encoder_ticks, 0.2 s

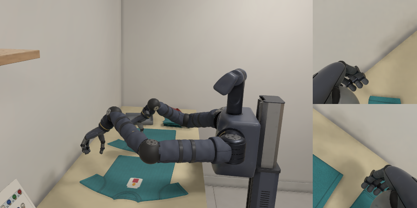R joints 62 45 -45 110 49 -95 46, 572 -223 110, 0 0 -100, 100 -1 0, 48, tips 15 15 124, 21 78 126, 4 79 125, -12 79 122, -27 81 109. L joints 90 23 -76 73 58 -79 49, 695 102 144, 0 0 -100, -100 1 0, 48, tips 15 -15 124, 21 -78 125, 4 -79 125, -12 -79 122, -27 -81 109. Torso joints 561. Base. Camera 203 1395 726, 15 -96 -24, -99 -16 3
2752,2557,1541,3300,2601,966,2573,48,15,15,124,21,78,126,4,79,125,-12,79,122,-27,81,109,3076,2308,1185,2882,2713,1147,2603,48,15,-15,124,21,-78,125,4,-79,125,-12,-79,122,-27,-81,109,561,0,0,2048

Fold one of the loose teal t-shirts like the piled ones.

2776,2495,1497,3252,2563,975,2594,48,15,15,124,21,78,126,4,79,125,-12,79,122,-27,81,109,3053,2325,1182,2867,2703,1185,2576,48,15,-15,124,21,-78,126,4,-78,125,-12,-79,122,-27,-81,109,560,0,0,2048
